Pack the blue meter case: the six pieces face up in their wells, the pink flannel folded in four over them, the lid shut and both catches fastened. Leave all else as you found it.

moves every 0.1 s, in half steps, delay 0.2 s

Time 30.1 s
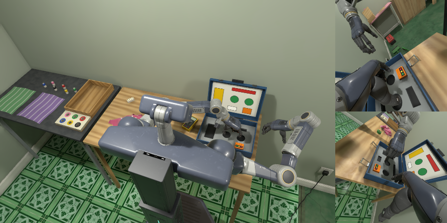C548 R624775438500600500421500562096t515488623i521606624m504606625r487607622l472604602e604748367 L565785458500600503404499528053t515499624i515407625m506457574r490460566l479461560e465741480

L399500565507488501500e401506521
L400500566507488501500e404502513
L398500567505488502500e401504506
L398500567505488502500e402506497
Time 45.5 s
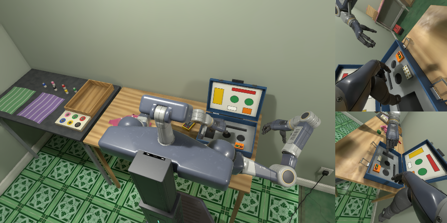C548 R624775438500600500421500562096t515488623i521606624m504606625r487607622l472604602e604748367 L548785465510593535402503520048t515496624i515410625m506456574r490460566l479461560e443752482

L413500578490468497500e410514485
L410500577490470497500e412512480
L409498580490470497500e417510475
L409498580490468497500e427506474
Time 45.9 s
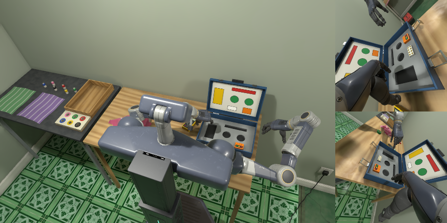C548 R624775438500600500421500562096t515488623i521606624m504606625r487607622l472604602e604748367 L528785482505596529400506496048t515497624i515410625m506456574r490460566l479461560e422756478

L409498580490470497500
L411498579490470497500
L411500579488468498500
L409500580488470498500e455496475
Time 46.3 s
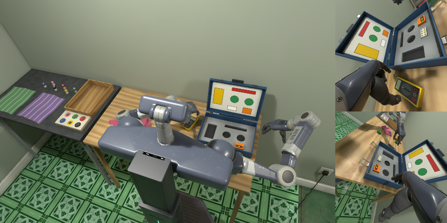C548 R624775438500600500421500562096t515488623i521606624m504606625r487607622l472604602e605748367 L508785500501598522404507473048t515497624i515410625m506456574r490460566l479461560e406757471

L410498582490470497500e459492480
L410498582490468497500e467492483
L409498580490468497500e475492486
L410500577491470499500e481490490
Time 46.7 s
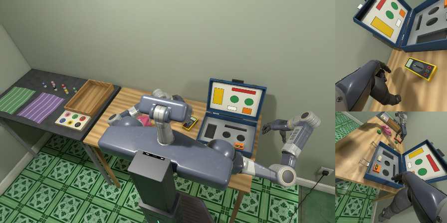C548 R624775438500600500421500562096t515488623i521606624m504606625r487607622l472604602e605748367 L488785518499599513413506450048t515497624i515410625m506456574r490460566l479461560e397757466

L417504572491472499500e487492494
L427510564492472497500e493494499
L449530544492474497500
L473546524493478499500
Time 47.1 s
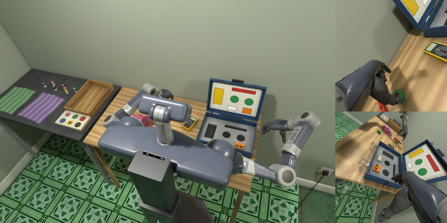C548 R624775438500600500421500562096t515488623i521606624m504606625r487607622l472604602e604748367 L469786534499600505427503432048t515497624i515410625m506456574r490460566l479461560e394755464

L490550508496484500500
L498542501497488499500
L499522498
L499506496
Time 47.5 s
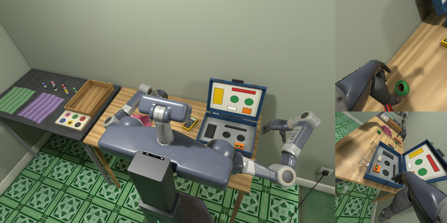C548 R624775438500600500421500562096t515488623i521606624m504606625r487607622l472604602e605748367 L464796539500600500438500421048t515497624i515410625m506456574r490460566l479461560e395759463

hold
hold
L491516493t500495500i500504500
L483532490t500494500i500505500
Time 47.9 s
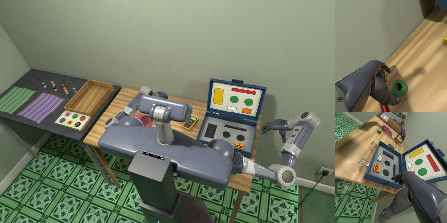C548 R624775438500600500421500562096t515488623i521606624m504606625r487607622l472604602e605748367 L464798539500600500439500420048t515497624i515410625m506456574r490460566l479461560e395760462

L485538491i500505500
L494534496t500495500i500505500l500500499e501510491
L499522498t500499500i500501500l500500499
Ll500501500
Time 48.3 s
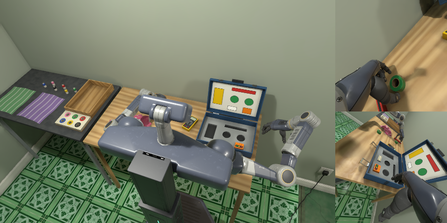C548 R624775438500600500421500562096t515488623i521606624m504606625r487607622l472604602e605748367 L462804537500600500439500421040t515491624i515415625m506456574r490460566l479461560e395763459

Ll500500501
hold
Lt500496500i500504500
Lt500488500i500512500
Lt500488500i500512500
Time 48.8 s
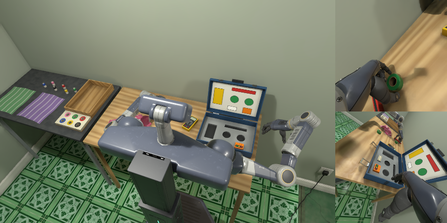C548 R624775438500600500421500562096t515488623i521606624m504606625r487607622l472604602e605748367 L462806537500600500439500420038t515490624i515417625m506456574r490460566l479461560e395764458

Lt501496500i501504500l500500499
Lt501491499i501509499m500500497r500500497l500500497
Lt501484497i502515497l501500497
Li502516497m500500497r500500497
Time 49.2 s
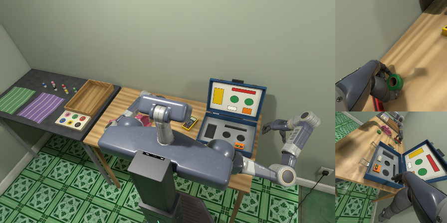C548 R624775438500600500421500562096t515488623i521606624m504606625r487607622l472604602e604748368 L462806537500600500439500420029t515484624i515423626m506456573r490460565l478461559e395764458

Lt501482496i502519496m500500497r500500497l501499497
Lt501482497m500500497
Lm500500497r500500497l500500498
Lm500500497r500500497l500500498
L499494498
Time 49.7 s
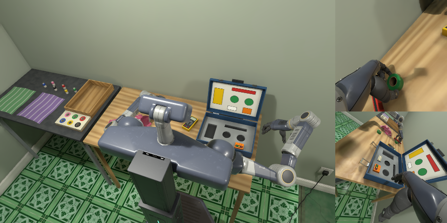C548 R624775438500600500421500562096t515488623i521606624m504606625r487607622l472604602e605748367 L462806537500600500439500420028t515483624i515424625m506456568r491460561l479460555e395764458

L499476498m500500497r499499498l500499498
L499450498
L501422497
L508406493m500499498r500499499l500499499e492454529
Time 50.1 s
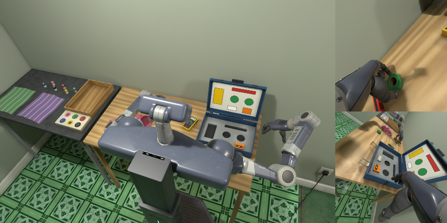C548 R624775438500600500421500562096t515488623i521606624m504606625r487607622l472604602e605748367 L462803537500600500439500420028t515483624i515424625m506456565r490459558l479459553e394762460

L537414474
L569436457
L590466444r500499499l500500499
L598490439e542494535
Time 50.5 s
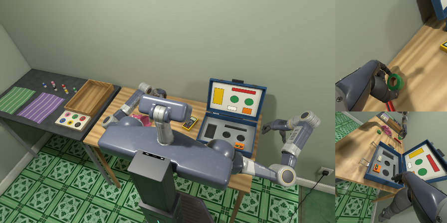C548 R624774438500600500421500562096t515488623i521606624m504606625r487607622l472604602e605748367 L468785534500600500439500421028t515483624i515424625m506455563r490458557l478458552e395754466

L602500437e551496535
L602498437e560498536
L601498435e571498536
L602498437e577496536
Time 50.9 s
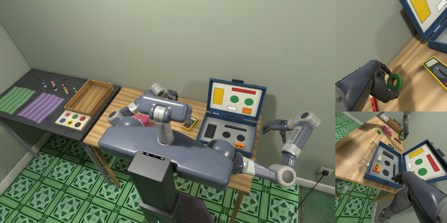C548 R624775438500600500421500562096t515488623i521606624m504606625r487607622l472604602e605748367 L490782521500600500439500420028t515483624i515424625m506455563r490458556l478458551e405754473

L602498437e584494533
L599500436e589490529
L599500436499500498500e595490522
L600498438e601490515
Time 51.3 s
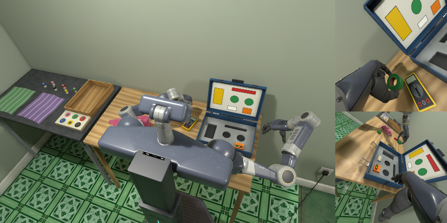C548 R624775438500600500421500562096t515488623i521606624m504606625r487607622l472604602e605748367 L513782507500600500439500420028t515483624i515424625m506455563r490458556l478458551e423752480

L600498438e604488507
L600498438e605488499
L599498436e607484491
L599498436e607482483
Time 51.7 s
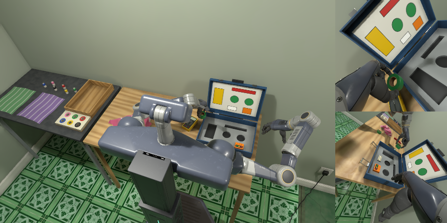C548 R624775438500600500421500562096t515488623i521606624m504606625r487607622l472604602e604748367 L536782493500600499440500420028t515483624i515424625m506455563r490458556l478458551e446750482

L600498438e605482473
L600498438e604478464
L599498436
L597498437
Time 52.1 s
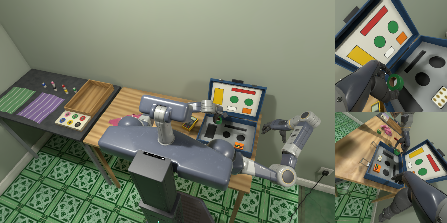C548 R625775438500600500421500562096t515488623i521606624m504606625r487607622l472604602e604748367 L559782480500600499440499420028t515483624i515424625m506455563r490458556l478458551e470745477

L591502442
L580508448
L559522463e553488450
L534538478
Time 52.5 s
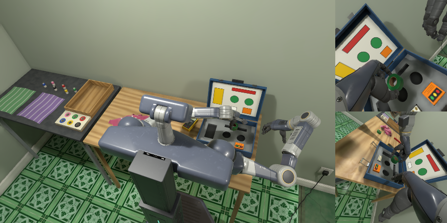C548 R625775438500600500421500562096t515488623i521606624m504606625r487607622l472604602e605748367 L580783467500600499440499420028t515483624i515424625m506455563r490458556l478458551e489741464

L514548492
L503552497
L497548499
L497538499
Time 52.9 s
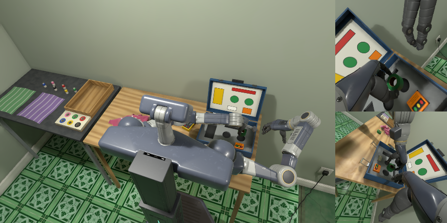C548 R624775438500600500421500562096t515488623i521606624m504606625r487607622l472604602e605748367 L588792462500600499440499420028t515483624i515424625m506455563r490458556l478458551e493744458

L497520499
L497506499
hold
hold
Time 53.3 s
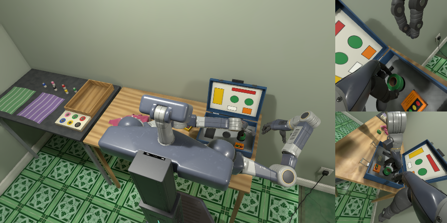C548 R624775438500600500421500562096t515488623i521606624m504606625r487607622l472604602e605748367 L588799462500600499439500420028t515483624i515424625m506455563r490458556l478458551e493746457

Lt500481497r500499500
L497500499
L497502499498500501500
L497506499
L497508499
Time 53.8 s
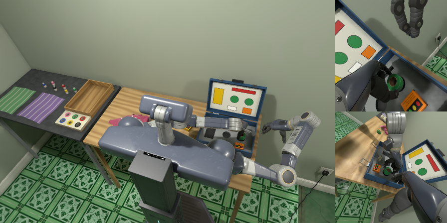C548 R624775438500600500421500562096t515488623i521606624m504606625r487607622l472604602e605748367 L588799462500600499440500420028t514483624i515424625m506455563r490457556l478458551e493746457

L497508499
L497508499
L497510499
L497510499
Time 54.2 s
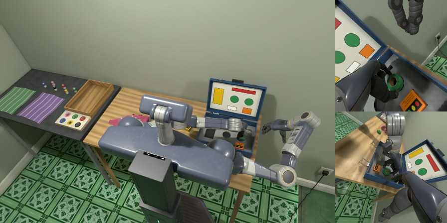C548 R624775438500600500421500562096t515488623i521606624m504606625r487607622l472604602e605748367 L588801462500600498439499420028t514483624i515424625m506455563r490457556l478458551e493747456

L496508500
L496504500
hold
hold
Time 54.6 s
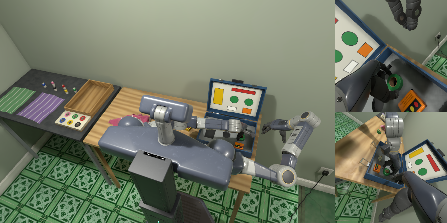C548 R624775438500600500421500562096t515488623i521606624m504606625r487607622l472604602e605748367 L588804462500600499440499420028t514483624i515424625m506455563r490457556l478458551e493748456

Lt501488498i501512498
Lt500497500i500503500
L497496499t500501500i500499500
Lt500502500i500498500
Lt500503500i500497500
Lt500505500i500495500m500500501r500501501l500500501
Lt500506500i500495500m500501506r500502503l500501504
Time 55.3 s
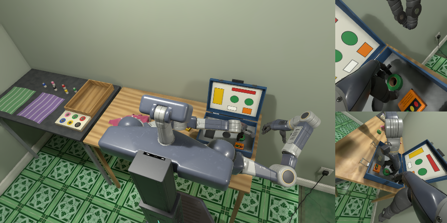C548 R624775438500600500421500562096t515488623i521606624m504606625r487607622l472604602e605748367 L588804462500600499440499420032t514485625i515421625m506455563r490457556l478458551e493748456

Lt501504500r500501503l500501503
Lt501501500m500500506r500501506l501502505
Lm500500506r500501505l501500503
Lm500500505r500500504l500499503
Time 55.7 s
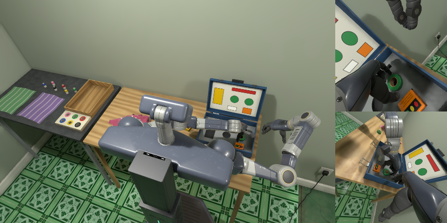C548 R624775438500600500421500562096t515488623i521606624m504606625r487607622l472604602e605748367 L588803462500600499439499420039t515491625i515416625m506456568r490458559l478460554e493748456

L497498499r500500502l500500502
L497496499r500500502
Lm500500501
L497492499r500501501l501500501
